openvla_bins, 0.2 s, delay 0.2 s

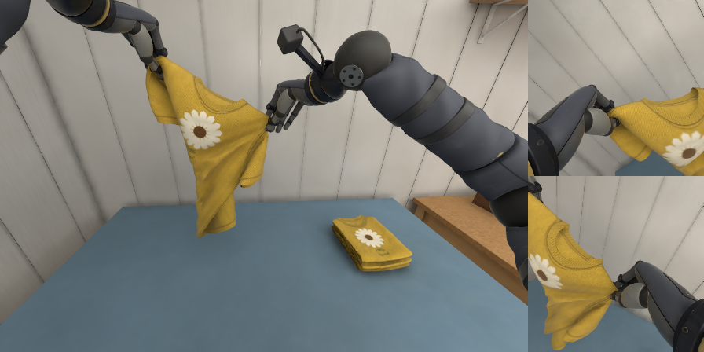R 11 -118 455, -49 63 61, -16 -75 65, 0, tips 14 45 124, 23 52 126, 4 45 124, -13 47 122, -28 49 110. L -207 -212 405, 4 50 87, -6 87 -49, 0, tips 11 -44 123, 22 -48 125, 4 -54 129, -12 -47 122, -28 -88 110. Base. Head -5 25. Camera 539, 0 -91 -42

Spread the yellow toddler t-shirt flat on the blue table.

131 119 127 137 144 120 0 128 128 128 128 128 128 128 128 128 128 128 128 128 128 128 126 134 131 128 123 126 0 128 128 128 128 128 128 128 128 128 128 128 128 128 128 128 128 128 128 128 128
